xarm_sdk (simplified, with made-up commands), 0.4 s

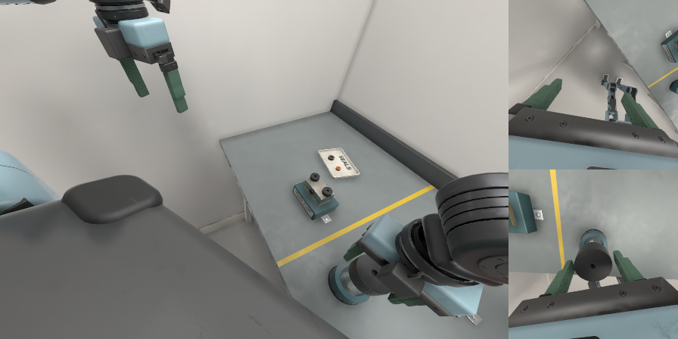R 347 -104 941, 0 0 -100, -31 -95 0, 72. L 369 381 1128, 0 0 -100, 0 -100 0, 110. Base. Camera 187 42 1289, 56 35 -75, 53 -85 0
right.set_servo_cartesian([347.2, -104.0, 940.8, -179.8, 0.1, -18.0])
right.set_gripper_position(558)
left.set_servo_cartesian([368.9, 381.0, 1127.8, 180.0, 0.0, 0.1])
left.set_gripper_position(850)
base.move(0.0, 0.0, 0.0)

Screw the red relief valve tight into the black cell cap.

right.set_servo_cartesian([349.0, -107.9, 971.2, -179.8, 0.2, -15.7])
left.set_servo_cartesian([369.0, 381.0, 1127.6, 180.0, 0.0, 0.1])
base.move(-0.1, -0.1, 0.0)
